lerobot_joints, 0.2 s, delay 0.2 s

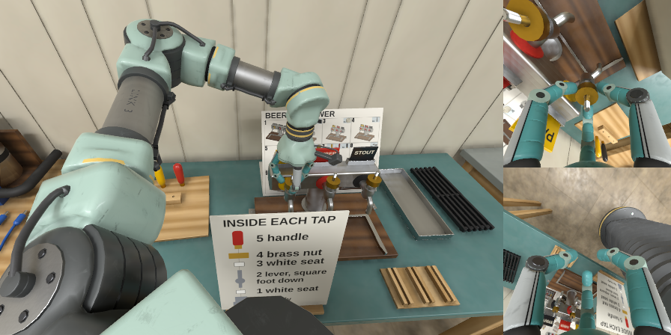R joints 120 54 -98 119 -107 118 63, 396 -259 370, 0 0 -100, -79 62 0, 35, tips 0 -25 147, 22 13 147, -22 13 146. L joints 114 51 -123 108 -105 86 -109, 469 297 217, 0 0 -100, -71 -71 0, 36, tips 0 25 146, 21 -14 147, -24 -12 146. Torso joints 386. Base. Head 45 42. Camera 85 59 667, 52 53 -67, 71 -71 0
{"right_j1.pos": 120.3, "right_j2.pos": 54.4, "right_j3.pos": -98.0, "right_j4.pos": 118.9, "right_j5.pos": -106.8, "right_j6.pos": 118.1, "right_j7.pos": 62.7, "right_grip.pos": 25, "right_thumb_x.pos": 0.0, "right_thumb_y.pos": -25.4, "right_thumb_z.pos": 147.0, "right_index_x.pos": 22.3, "right_index_y.pos": 12.9, "right_index_z.pos": 146.9, "right_middle_x.pos": -22.3, "right_middle_y.pos": 13.1, "right_middle_z.pos": 146.5, "left_j1.pos": 113.5, "left_j2.pos": 51.3, "left_j3.pos": -122.7, "left_j4.pos": 107.9, "left_j5.pos": -105.1, "left_j6.pos": 86.0, "left_j7.pos": -109.2, "left_grip.pos": 25, "left_thumb_x.pos": 0.0, "left_thumb_y.pos": 25.5, "left_thumb_z.pos": 146.5, "left_index_x.pos": 21.5, "left_index_y.pos": -13.7, "left_index_z.pos": 147.0, "left_middle_x.pos": -23.5, "left_middle_y.pos": -11.9, "left_middle_z.pos": 146.4, "t1.pos": 385.8, "forward.pos": 0.0, "left.pos": 0.0, "turn_left.pos": 0.0, "pan.pos": 44.9, "tilt.pos": 41.9}

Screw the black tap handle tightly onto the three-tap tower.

{"right_j1.pos": 120.2, "right_j2.pos": 54.4, "right_j3.pos": -98.0, "right_j4.pos": 118.9, "right_j5.pos": -106.8, "right_j6.pos": 118.1, "right_j7.pos": 62.7, "right_grip.pos": 25, "right_thumb_x.pos": 0.0, "right_thumb_y.pos": -25.5, "right_thumb_z.pos": 147.0, "right_index_x.pos": 22.3, "right_index_y.pos": 13.1, "right_index_z.pos": 146.9, "right_middle_x.pos": -22.7, "right_middle_y.pos": 13.5, "right_middle_z.pos": 146.7, "left_j1.pos": 113.6, "left_j2.pos": 51.2, "left_j3.pos": -122.7, "left_j4.pos": 107.8, "left_j5.pos": -105.0, "left_j6.pos": 86.2, "left_j7.pos": -109.3, "left_grip.pos": 30, "left_thumb_x.pos": 0.0, "left_thumb_y.pos": 29.4, "left_thumb_z.pos": 146.5, "left_index_x.pos": 25.9, "left_index_y.pos": -15.5, "left_index_z.pos": 147.0, "left_middle_x.pos": -25.5, "left_middle_y.pos": -14.3, "left_middle_z.pos": 146.3, "t1.pos": 385.8, "forward.pos": 0.0, "left.pos": 0.0, "turn_left.pos": 0.0, "pan.pos": 44.9, "tilt.pos": 41.9}
